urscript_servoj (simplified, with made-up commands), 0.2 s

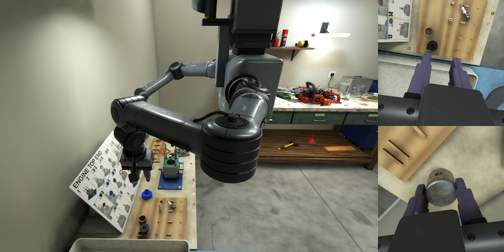R joints 85 37 -116 69 -61 5 -21, 559 -336 102, 1 -1 -100, 57 82 0, 42. L joints 106 73 -105 119 -77 14 46, 400 325 303, 0 -26 -97, -100 1 0, 30. Torso joints 722. Base. Camera 228 833 772, 1 -89 -46, -100 -2 0
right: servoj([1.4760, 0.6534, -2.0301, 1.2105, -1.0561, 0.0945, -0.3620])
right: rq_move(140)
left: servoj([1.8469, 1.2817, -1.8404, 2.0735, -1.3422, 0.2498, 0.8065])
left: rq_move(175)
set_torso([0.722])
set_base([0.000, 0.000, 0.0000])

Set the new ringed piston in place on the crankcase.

right: servoj([1.5501, 0.6895, -2.0183, 1.4154, -1.1126, 0.0531, -0.2935])
right: rq_move(166)
left: servoj([1.8486, 1.2814, -1.8394, 2.0742, -1.3441, 0.2507, 0.8077])
set_base([0.000, 0.000, -0.0001])
